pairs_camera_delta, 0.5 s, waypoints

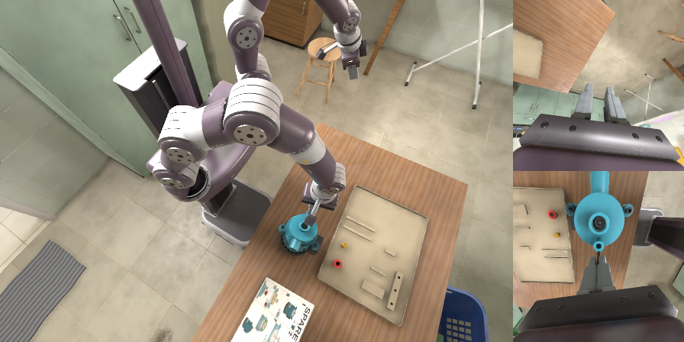R 186 117 752, 4 45 89, -95 -25 17, 5. L 344 -349 815, 46 32 83, 13 -95 29, 24. Base. Camera 1004, -3 -45 -89

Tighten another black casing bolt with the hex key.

R: position x=+0 y=+0 z=+2 rotation rx=+2.6 ry=+28.6 rz=+57.7 grip=-5 | L: position x=+0 y=+0 z=+0 | base forward=+0 left=+0 turn_left=+0.0
